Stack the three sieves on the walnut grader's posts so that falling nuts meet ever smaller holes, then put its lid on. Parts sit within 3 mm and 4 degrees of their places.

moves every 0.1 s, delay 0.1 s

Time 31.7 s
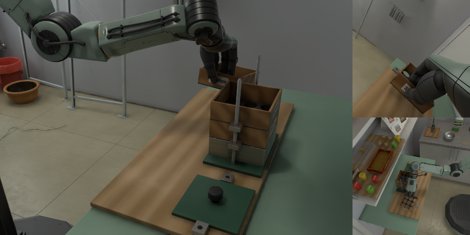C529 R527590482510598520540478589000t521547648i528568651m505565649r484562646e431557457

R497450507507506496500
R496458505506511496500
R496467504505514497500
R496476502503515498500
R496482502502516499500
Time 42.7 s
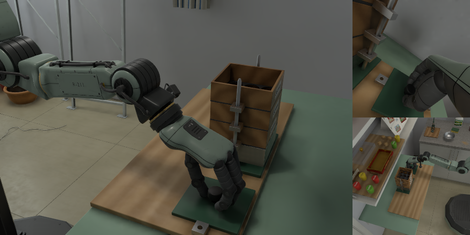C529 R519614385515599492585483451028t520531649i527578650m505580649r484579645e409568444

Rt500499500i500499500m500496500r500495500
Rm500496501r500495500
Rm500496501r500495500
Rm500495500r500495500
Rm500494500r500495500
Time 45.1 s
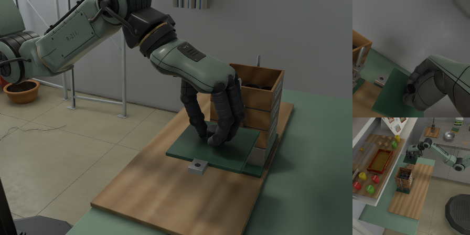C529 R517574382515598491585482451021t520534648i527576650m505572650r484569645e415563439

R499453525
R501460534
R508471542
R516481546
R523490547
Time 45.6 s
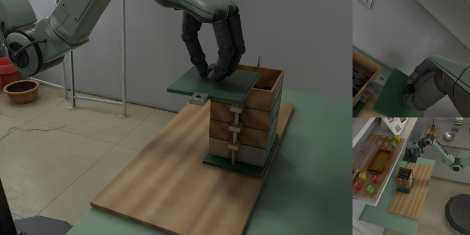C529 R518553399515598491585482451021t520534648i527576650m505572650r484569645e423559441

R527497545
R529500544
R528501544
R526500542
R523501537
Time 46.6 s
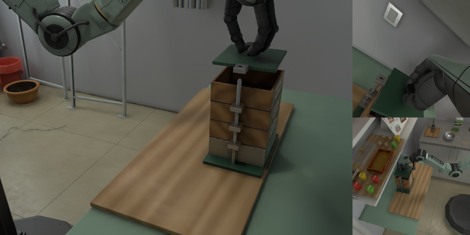C529 R540556433515599491585483451021t520534648i527576650m505572650r484569645e435554459

R500499500
R500500500
R500503500
R500506499
R500509499500501500500
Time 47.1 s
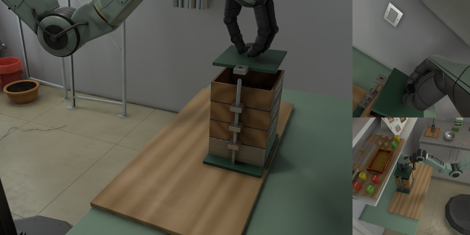C529 R540557433515599492585483451021t520534648i527576650m505572650r484569645e434555459

R500510500
R500511501
R500512501
R500512500
R500510500
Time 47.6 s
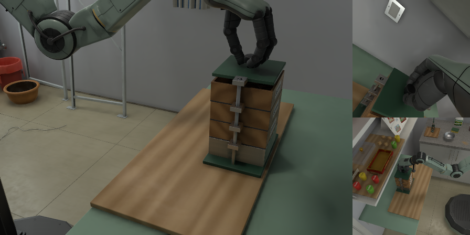C529 R540563433514599491585483450021t520534648i527576650m505572650r484569645e432557459

R499506500
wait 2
Rt501514496i500491497m500495498
Rt500505499i500497499m500498499
Rt500499500i500501500m500501500
Rr500501500
Ri500501500m500501500r500502500
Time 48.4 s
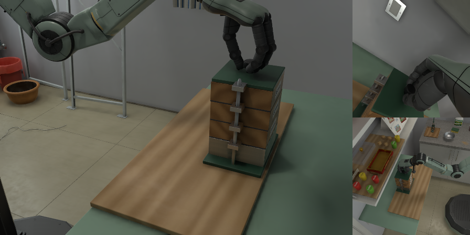C529 R540565433515599491585483450024t520532649i527577650m505573650r484569645e430558459

R500500500t500499500m500501500r500502500
Rt500497500i500503500m500503500r500504500
Rt500493500i500506500m500509500r500508500
Rt500492500i500508500m500512499r500511500
Rt500495500r500512500
Rm500504500
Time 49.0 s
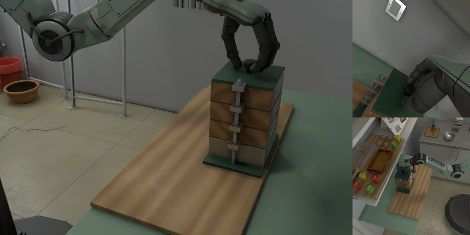C529 R540565433515599491585483450040t520525648i527585650m505584650r484580645e431558459

hold
R500499500t500497500i500501500m500501500r500503500
R500491500t499496501i500502500m500502500r500503500
R498481501t500497500
R491478504t500498500i500503500m500503500r500503500
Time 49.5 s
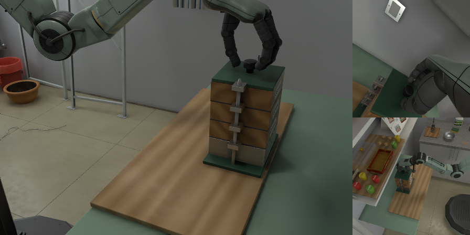C529 R540562433515599491585483450047t519522649i527588650m505588650r484588645e431557459

R481480509t500501500i500502500m500502500r500502500
R468486515t500498500i500504500m500504500r500504500
R458491519t500499500i500501500m500502500r500502500
R454494520t500496500i500504500m500504500r500504500
R456495520t500499500i500501500m500501500r500501500
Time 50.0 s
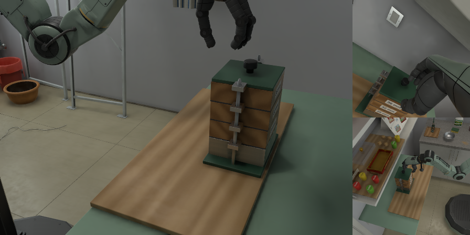C529 R524554441516598491585482450053t519520649i527592650m505592650r484592645e427561462

R465497516t500497500i500504500m500503500r500503500
R477499510
R489500505r500502500
hold
hold
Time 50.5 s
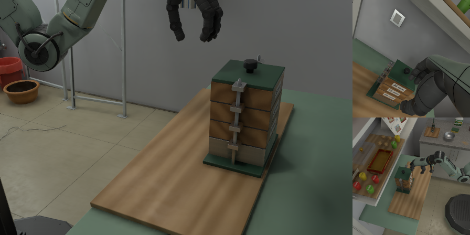C529 R511552447515598491585482450060t519517649i528596650m505595650r484596645e418566466

R500500500
hold
hold
hold
hold
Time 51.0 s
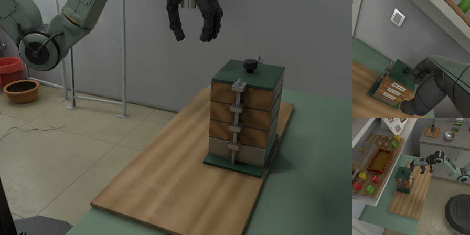C529 R511553447515599491585483450060t519517649i528596650m505595650r484596645e418566466

hold
hold
hold
hold
hold
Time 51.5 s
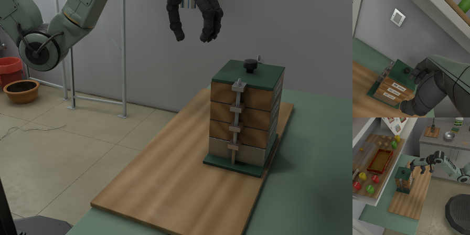C529 R511553447515599491585483450060t519517649i528596650m505595650r484596645e418566466

done
